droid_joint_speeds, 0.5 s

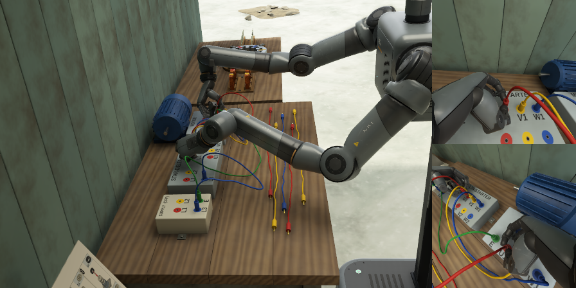R joints 59 19 6 41 44 -101 -1, 655 -223 87, -61 36 -70, 79 36 -50, 0, tips 8 39 106, 25 54 110, 6 46 63, -14 43 56. L joints 36 15 -25 80 29 -56 61, 714 28 77, 6 -67 -74, -97 -21 11, 1, tips 17 -33 108, 25 -56 110, 6 -45 63, -14 -43 56. Torso joints 649. Base. Camera 405 1353 814, 15 -87 -47, -99 -12 -10

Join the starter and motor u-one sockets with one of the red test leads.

[0.00, 0.00, 0.00, 0.00, 0.00, 0.00, 0.00, 1.00, 0.000, 0.002, -0.001, 0.000, -0.002, -0.002, 0.000, 0.000, 0.000, 0.000, 0.000, 0.000, 0.00, 0.00, 0.00, 0.00, 0.00, 0.00, 0.00, 1.00, 0.000, 0.000, 0.000, 0.000, 0.000, 0.000, 0.000, 0.000, 0.000, 0.000, 0.000, 0.000, 0.000, -0.001, 0.000, -0.002]
